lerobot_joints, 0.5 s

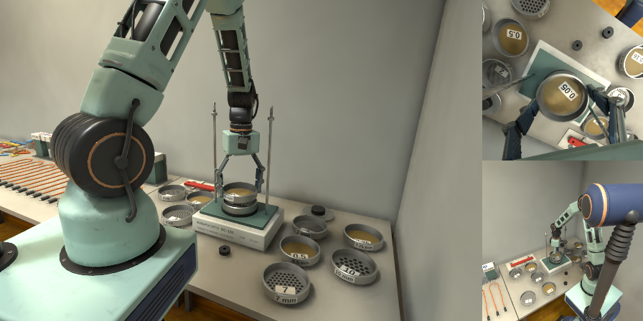R joints 25 28 21 116 -15 39 -33, 456 -54 133, -1 0 -100, -63 78 1, 108. Torso joints 345. Base. Camera -240 -299 465, 90 31 -31, 33 -94 2
{"j1.pos": 24.7, "j2.pos": 27.6, "j3.pos": 20.8, "j4.pos": 115.9, "j5.pos": -14.7, "j6.pos": 39.5, "j7.pos": -33.3, "grip.pos": 78, "t1.pos": 344.9, "forward.pos": 0.0, "left.pos": 0.0, "turn_left.pos": 0.0}

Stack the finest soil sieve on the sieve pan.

{"j1.pos": 24.4, "j2.pos": 28.3, "j3.pos": 20.4, "j4.pos": 115.9, "j5.pos": -15.2, "j6.pos": 38.4, "j7.pos": -33.0, "grip.pos": 69, "t1.pos": 344.9, "forward.pos": 0.0, "left.pos": 0.1, "turn_left.pos": 0.0}
